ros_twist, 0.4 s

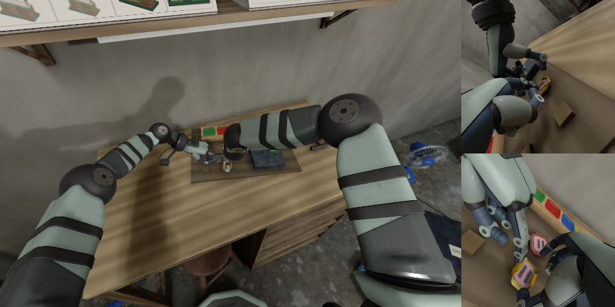R 581 -60 38, -1 10 -100, 98 -17 -3, 36, tips 13 6 94, 13 72 95, 5 37 62, -8 33 55. L 599 16 28, -2 -26 -97, 9 96 -26, 0, tips 27 -65 79, 24 -92 102, 5 -34 54, -8 -32 49. Base. Head -8 48. Camera 134 -11 590, 66 -9 -75, -14 -99 0

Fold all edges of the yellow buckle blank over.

right_twist: {linear: {x: 0.002, y: -0.002, z: -0.002}, angular: {x: 0.00, y: 0.00, z: 0.00}}
right_gripper: {position: 0.036}
right_thumb: {thumb_x: 0.000, thumb_y: 0.000, thumb_z: 0.000}
right_index: {index_x: 0.000, index_y: 0.000, index_z: 0.000}
right_middle: {middle_x: 0.000, middle_y: 0.000, middle_z: 0.000}
right_ring: {ring_x: 0.000, ring_y: 0.000, ring_z: 0.000}
left_twist: {linear: {x: -0.001, y: -0.003, z: 0.002}, angular: {x: 0.00, y: 0.00, z: 0.00}}
left_gripper: {position: 0.000}
left_thumb: {thumb_x: 0.000, thumb_y: 0.000, thumb_z: 0.000}
left_index: {index_x: 0.000, index_y: 0.000, index_z: 0.000}
left_middle: {middle_x: 0.000, middle_y: 0.000, middle_z: 0.000}
left_ring: {ring_x: 0.000, ring_y: 0.000, ring_z: 0.000}
cmd_vel: {linear: {x: 0.000, y: 0.000}, angular: {z: 0.000}}
head: {pan: 0.00, tilt: 0.00}
